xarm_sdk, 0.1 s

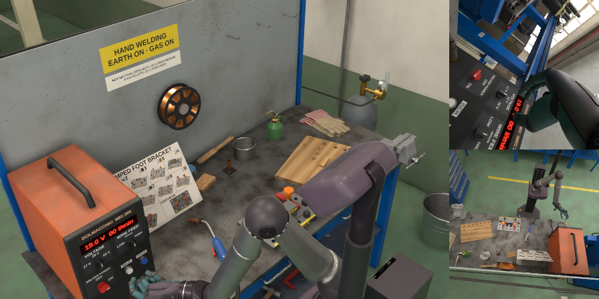R 493 360 259, 100 -2 0, 2 100 0, 32, tips 15 23 125, 24 70 125, 6 70 125, -10 40 66, -22 40 59. Base. Camera -373 750 1332, 63 -53 -57, -67 -74 -5
arm.set_servo_cartesian([493.2, 360.2, 258.6, 44.9, 89.8, 43.7])
arm.set_gripper_position(283)
arm.move_thumb(14.6, 23.1, 124.5)
arm.move_index(23.7, 70.3, 125.5)
arm.move_middle(6.3, 69.9, 125.4)
arm.move_ring(-10.0, 40.0, 65.8)
arm.move_little(-21.6, 39.5, 59.3)
base.move(0.0, 0.0, 0.0)

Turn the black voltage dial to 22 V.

arm.set_servo_cartesian([511.6, 370.4, 256.9, 62.9, 89.8, 61.7])
arm.set_gripper_position(282)
arm.move_thumb(14.8, 23.0, 124.5)
arm.move_index(24.1, 70.2, 125.3)
arm.move_middle(6.3, 70.0, 125.5)
arm.move_ring(-10.0, 39.9, 65.7)
arm.move_little(-21.4, 39.5, 59.3)
base.move(-0.1, -0.1, 0.0)
